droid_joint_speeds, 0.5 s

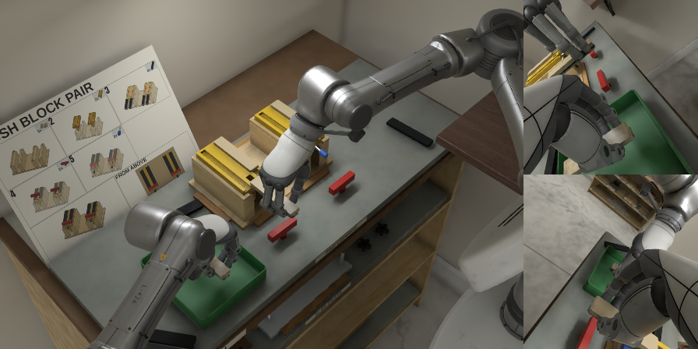R joints 87 62 -73 123 108 -51 -14, 533 -63 153, 0 -1 -100, 2 100 -1, 19, tips 16 34 134, 25 69 135, 7 69 135, -11 46 60. L joints 64 58 -54 119 97 -63 -20, 558 99 86, 2 0 -100, 0 100 0, 18, tips 16 -33 134, 26 -68 135, 7 -68 135, -11 -46 60. Torso joints 645. Base. Camera -17 533 1127, 48 -47 -74, -70 -71 -1

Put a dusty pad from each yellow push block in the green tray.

[0.01, -0.10, -0.03, -0.02, -0.09, 0.03, 0.09, 0.96, 0.000, 0.000, 0.000, 0.000, 0.000, 0.000, 0.000, 0.000, 0.000, 0.000, 0.000, 0.000, -0.16, 0.08, 0.00, -0.07, 0.02, 0.05, -0.25, 0.96, 0.000, 0.000, 0.000, 0.000, 0.000, 0.000, 0.000, 0.000, 0.000, 0.000, 0.000, 0.000, 0.002, 0.000, 0.000, 0.000]
